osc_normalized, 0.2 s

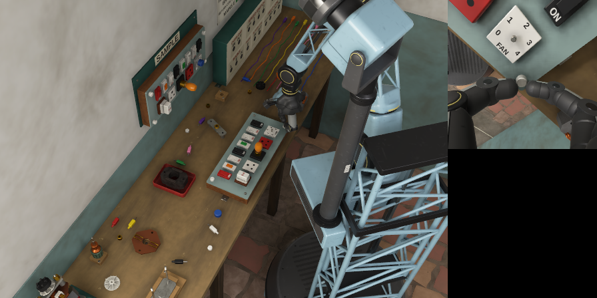R 455 143 854, 0 0 -100, 100 5 0, 9, tips 0 -18 158, 30 124 158, 0 15 160, -30 125 157. Camera -799 734 2347, 61 -17 -77, -26 -97 1

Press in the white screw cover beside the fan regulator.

[-0.001, -0.005, -0.006, 0.000, 0.000, 0.000, 0.99, 0.000, 0.009, 0.003, 0.000, 0.000, 0.000, 0.000, -0.012, 0.002, 0.000, 0.000, 0.000]
